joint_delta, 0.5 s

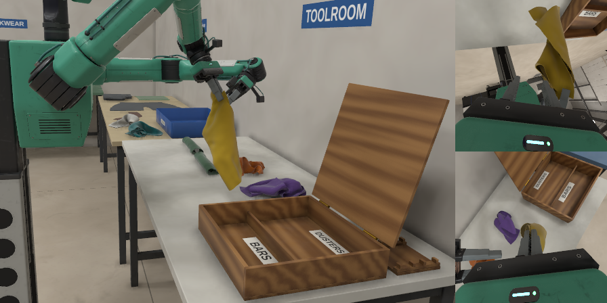R joints 136 12 -121 109 101 -84 -50, 546 -82 1208, 40 -41 -82, -72 -69 0, 3. L joints 90 20 -85 65 -38 102 53, 590 30 1162, -69 -44 -58, 18 -88 44, 48. Torso joints 703. Base. Camera 175 -1433 1378, 28 93 -24, 96 -28 4

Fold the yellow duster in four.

R500500500500500500499498 L505437460430545551639500 B500500500
